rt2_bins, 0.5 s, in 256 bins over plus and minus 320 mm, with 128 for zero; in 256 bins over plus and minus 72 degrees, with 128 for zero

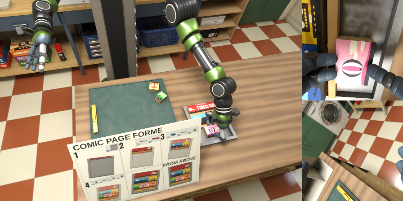R 472 -211 257, 81 -18 -56, -51 -69 -51, 126, tips 0 -75 146, 12 74 147, -12 74 147. L 593 523 25, 0 0 -100, 97 26 0, 38, tips 0 27 129, 12 -28 131, -12 -28 131. Base. Camera 966 219 794, -56 2 -83, -2 100 4

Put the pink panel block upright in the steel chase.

0 128 128 128 128 128 128 0 128 128 128 128 128 128 128 128 128 126 128 128 128 128 128 209 128 128 128 128 128 128 128 128 128 128 128 128
